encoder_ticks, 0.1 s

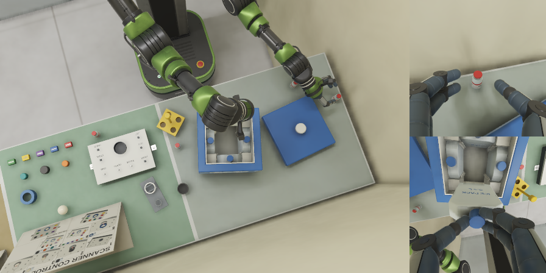R joints -21 62 58 39 -105 136, 671 89 345, -17 -2 -98, -9 -99 4, 13, tips 0 -19 144, 12 11 145, -12 12 146. L joints 22 17 79 -9 -30 122, 664 557 91, 27 80 -54, 95 -32 0, 50, tips 0 34 145, 12 -33 147, -12 -33 147. Torso joints 607. Base. Camera 858 -70 1350, -14 5 -99, 30 96 1
1804,2759,2708,2491,857,3596,13,0,-19,144,12,11,145,-12,12,146,2293,2236,2943,1946,1712,3439,50,0,34,145,12,-33,147,-12,-33,147,607,0,0,2048

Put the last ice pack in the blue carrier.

1805,2743,2702,2491,870,3585,0,0,0,137,12,-4,138,-12,-6,137,2294,2235,2943,1947,1712,3439,50,0,34,146,12,-34,147,-12,-33,146,607,0,0,2048
